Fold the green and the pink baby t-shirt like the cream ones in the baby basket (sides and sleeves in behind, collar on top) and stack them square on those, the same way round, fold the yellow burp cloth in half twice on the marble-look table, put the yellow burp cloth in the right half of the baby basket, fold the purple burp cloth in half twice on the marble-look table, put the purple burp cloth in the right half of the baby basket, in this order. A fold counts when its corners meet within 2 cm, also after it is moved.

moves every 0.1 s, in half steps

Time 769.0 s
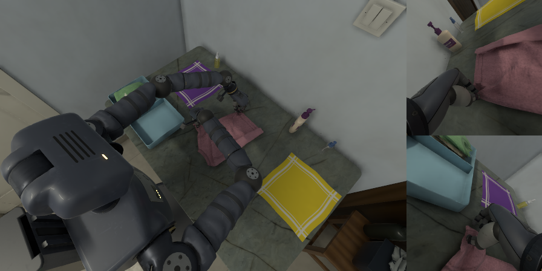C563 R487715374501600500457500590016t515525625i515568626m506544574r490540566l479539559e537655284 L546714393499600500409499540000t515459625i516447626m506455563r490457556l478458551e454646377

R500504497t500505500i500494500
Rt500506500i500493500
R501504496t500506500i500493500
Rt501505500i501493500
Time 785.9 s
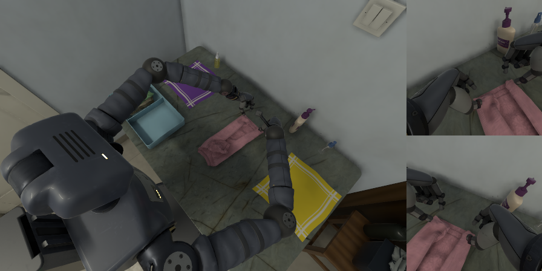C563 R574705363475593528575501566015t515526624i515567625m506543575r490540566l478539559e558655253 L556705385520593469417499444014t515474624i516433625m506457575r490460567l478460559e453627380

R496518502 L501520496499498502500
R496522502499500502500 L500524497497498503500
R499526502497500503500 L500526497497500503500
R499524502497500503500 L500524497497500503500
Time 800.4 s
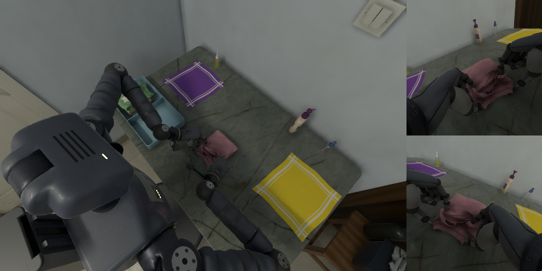C563 R511709316487591538572482567023t515521625i515573625m506543574r490540566l479539559e555673221 L494709337534591477417518446023t515480624i515427625m506456574r490460566l479461560e406643391

R500492500 L500492500
R500490500 L500490500
R500492500 L500492500
L500494500
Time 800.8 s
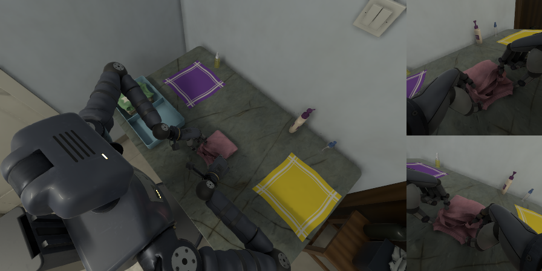C563 R511707316487591539572482567023t515521625i515573625m506543574r490540566l479539559e555673221 L494707337534591477417518446023t515480624i515427625m506456574r490460566l479461560e406642391

R500498500
hold
hold
hold
hold
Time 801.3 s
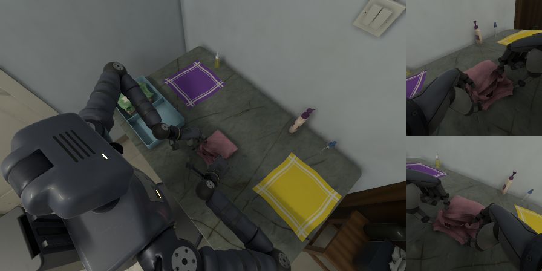C563 R511707316487591539572482567023t515521625i515573625m506543574r490540566l479539559e555673221 L494707337534591477417518446023t515480624i515427625m506456574r490460566l479461560e406642391

R497496497499500502500 L500496497499500504500
R495492496497500503500 L498492496498500506500
R495486496495500506500 L498486499498500506500
R495482496492500509500 L498482499495500509500
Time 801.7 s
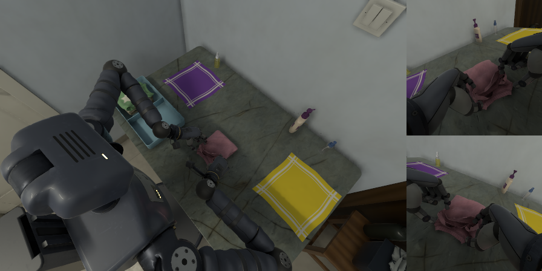C563 R510705315483592536572487568023t515521625i515573625m506543574r490540566l479539559e555672222 L494705336530592475417513446023t515480624i515427625m506456574r490460566l479461560e407640392

R498480499491500511500e514478512 L500480500493500512500
R502478501491500511500 L503480500493500512500
R506478505490500512500 L507480504491500514500e514460502
R508482509488498514500 L510482506490500515500
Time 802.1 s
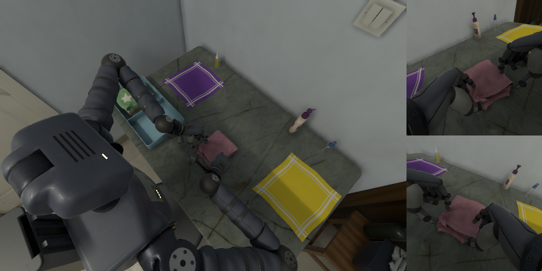C563 R510700316475592529573498568023t515521625i515573625m506543574r490540566l479539559e558667225 L495700337521593469416501445023t515480624i515427625m506456574r490460566l479461560e409632392

R512486513487498512500 L514484509490500515500
R514488514488500511500 L515486510491500514500
R512490513492500509500 L512490510494500510500
R509492511495500506500 L508494506496500507500
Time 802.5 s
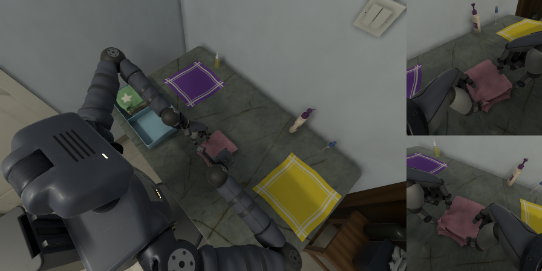C563 R513698318468592522572510568023t515521625i515573625m506543574r490540566l479539559e560663227 L497698338513592464417490446023t515480624i515427625m506456574r490460566l479461560e411626392

L506496502
R502498501
L500500500
hold
Rt500501500
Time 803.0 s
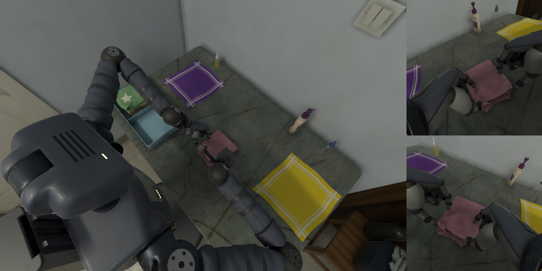C563 R513698319467592521572510568023t515521625i515573625m506543574r490540566l479539559e560662228 L497698338512592464417489446023t515480624i515427625m506456574r490460566l479461560e412625392

R500504500t500506499i500495499m500500499 L499504502t500495499i500506499r500500499
R498508499501500498500t500501500i500498500m500501500 L497508500t500498500i500502500r499500500
R497514497t500506499i500495499m500500499r500500499 L497514500501500498500t500494499i500506499r500500499l500500499
R495518496503500497500t500498500i500501500m500500501r499500500 L494518500501498496500t500501500i500498500r500500501l501500500
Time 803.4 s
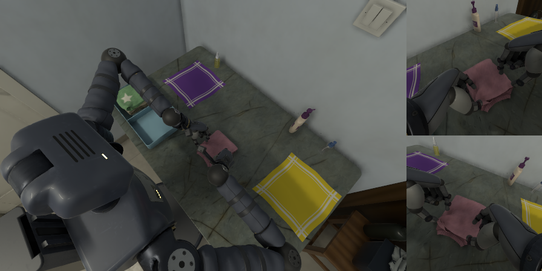C563 R513700318468592522573509568017t515525624i515569625m506543574r490540566l479539559e560664227 L497700339513592464417490445017t515476624i515431625m506456574r490460565l478461559e412626392

R497522495 L494520500502498494500
R497522495503500497500i500502501r500500501 L493522499504500495500t500503501
R497522495504502495500 L493522496504500495500e499516502
R494522495504502495500 L493522496502498494500
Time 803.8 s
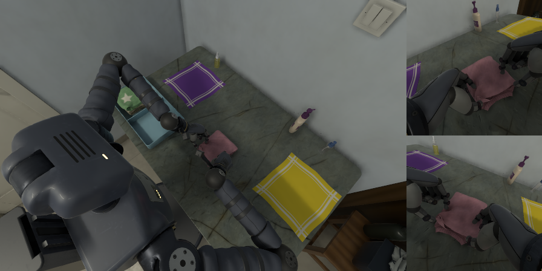C563 R512705317471593524573505568021t515522624i515572625m506543575r490540566l479539559e558667225 L496705338517593466417495445021t515478624i515428625m506456574r490460566l479461560e411631392

R494522495504500495500e494510492 L494522495502498494500
R494522495505498494500e493508489 L492522494504498495500
R492522494506498492500e492514488 L491522492505498494500
R492520494508500494500e491516489 L491520489505498491500
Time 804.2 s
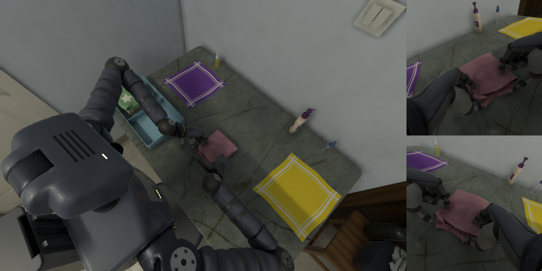C563 R511710316475593528573499569021t515522624i515571625m506543575r490540566l479539559e557670223 L494710337522593469418501443021t515478625i515428625m506456574r490460566l479461560e410636392

R492516494508500494500 L489518491505498491500
R492516494505498494500 L489516491505500494500
R494512495504498495500 L494512492504500495500
R497508497 L497506495
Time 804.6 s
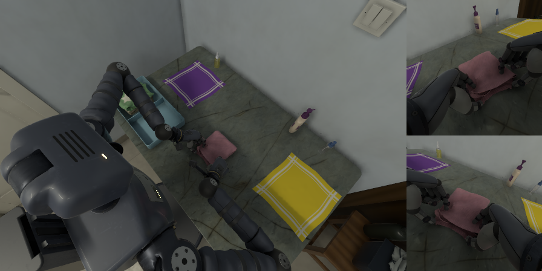C563 R509713315478592531572493569021t515522624i515572626m506543575r490540566l479539559e555673221 L493713335526592472418506443021t515478625i515428625m506456574r490460566l479461560e409642391

L497502497501498498500
L498502499
Ri499500500 Li500501501
hold
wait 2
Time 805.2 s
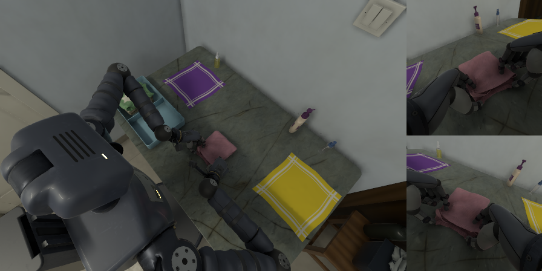C563 R509713315478592531572493569021t515522624i515572626m506543575r490540566l479539559e555673221 L492713335527593473419507442021t515478625i515429626m506456574r490460566l479461560e409643391

hold
R497502500 L501502498
R497504500 L501504498i499501499
L501506498
R500502500 L501506498
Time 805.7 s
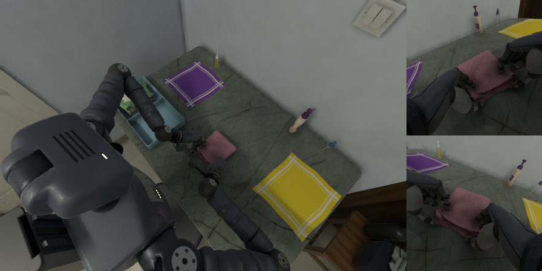C563 R509713315478592531572493569021t515522624i515572626m506543575r490540566l479539559e555673221 L493714335527593473419507442021t515478625i515429625m506456574r490460566l479461560e410644391

R499504502i500499499 L501504498
L500504497
hold
R500502500i500499500 Li500499500
L500504500
